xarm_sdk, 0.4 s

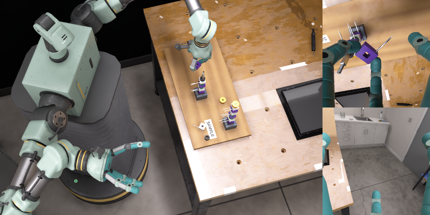R 420 -372 563, 100 3 -7, 0 -94 -34, 142, tips 0 -82 147, 71 41 147, -71 41 147. L 489 232 217, -4 1 -100, -70 71 4, 55, tips 0 62 147, 31 -18 147, -8 -5 146. Camera 583 -677 1749, -12 40 -91, 97 23 -2
right.set_servo_cartesian([419.7, -371.5, 562.8, -101.7, -69.4, -77.3])
right.set_gripper_position(850)
right.move_thumb(0.0, -81.8, 146.7)
right.move_index(70.7, 40.8, 146.7)
right.move_middle(-70.7, 40.8, 146.7)
left.set_servo_cartesian([488.7, 232.2, 216.7, 177.9, -1.0, -135.1])
left.set_gripper_position(330)
left.move_thumb(0.0, 61.9, 146.7)
left.move_index(30.8, -17.8, 146.9)
left.move_middle(-7.7, -5.1, 145.7)

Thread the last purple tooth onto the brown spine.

right.set_servo_cartesian([419.8, -372.2, 562.6, -101.7, -69.4, -77.4])
left.set_servo_cartesian([508.2, 193.5, 254.2, 174.1, 1.5, -83.7])
left.set_gripper_position(240)
left.move_thumb(0.0, 61.7, 146.1)
left.move_index(25.9, -15.7, 145.9)
left.move_middle(-3.7, -5.5, 144.3)
